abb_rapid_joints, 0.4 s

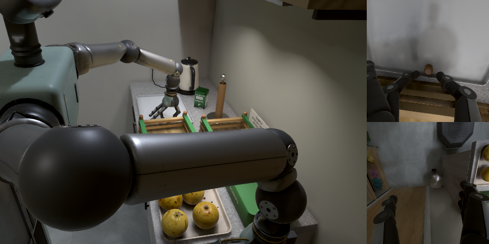R joints -37 126 28 98 -71 26 32, 505 -452 303, 0 0 -100, 0 100 0, 126, tips 0 -75 145, 23 74 147, 0 74 147, -23 74 147. L joints 83 52 -123 44 -63 23 -89, 519 613 46, -7 -1 -100, 100 6 -7, 34, tips 0 26 145, 23 -102 129, 0 -25 146, -23 -102 130. Torso joints 914. Base. Camera 273 -720 863, 21 83 -53, 98 -21 5
T_ROB_R: MoveAbsJ [-36.7,126.1,27.6,98.1,-70.8,25.8,32.3], vmax, fine, tool0;
T_ROB_R: g_MoveTo 126.1;
T_ROB_R: Set_thumb [0.0,-75.3,145.1];
T_ROB_R: Set_index [23.0,73.7,146.7];
T_ROB_R: Set_middle [0.0,73.7,146.7];
T_ROB_R: Set_ring [-23.0,73.7,146.7];
T_ROB_L: MoveAbsJ [82.9,52.2,-122.6,43.7,-62.7,23.4,-88.7], vmax, fine, tool0;
T_ROB_L: g_MoveTo 33.5;
T_ROB_L: Set_thumb [0.0,26.4,144.9];
T_ROB_L: Set_index [23.0,-102.3,129.3];
T_ROB_L: Set_middle [0.0,-24.8,146.3];
T_ROB_L: Set_ring [-23.0,-102.2,129.5];
Set_torso [914.4];
Set_base [0.0,0.0,0.0];

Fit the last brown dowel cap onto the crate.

T_ROB_L: MoveAbsJ [80.7,50.6,-122.6,40.8,-61.5,24.8,-88.1], vmax, fine, tool0;
T_ROB_L: g_MoveTo 24.7;
T_ROB_L: Set_thumb [0.0,21.9,144.9];
T_ROB_L: Set_index [23.0,-102.2,129.8];
T_ROB_L: Set_middle [0.0,-21.3,146.3];
T_ROB_L: Set_ring [-23.0,-102.5,129.3];
Set_base [0.0,-0.1,0.0];
